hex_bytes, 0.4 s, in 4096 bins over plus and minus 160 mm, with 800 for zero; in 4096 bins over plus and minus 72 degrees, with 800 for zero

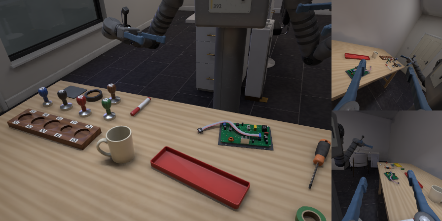R -79 332 1029, 78 7 -63, -59 -27 -76, 124. L 475 253 883, -97 7 -24, -25 -31 92, 124. Camera 579, -4 55 83, 100 7 0

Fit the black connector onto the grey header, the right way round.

79C8858B07CE7BE847000800800800800800800000
